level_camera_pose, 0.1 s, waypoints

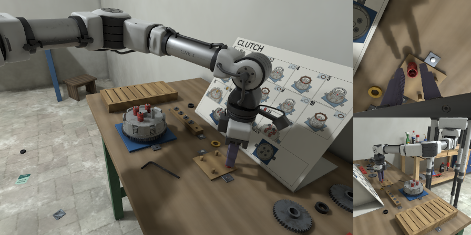R 155 354 415, -1 100 0, -27 0 -96, 26. Base. Camera 392, 3 51 86, 100 -5 0
R539588354499600500473500404026 B500500500

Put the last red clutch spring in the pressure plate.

R538590354499600500473500404026
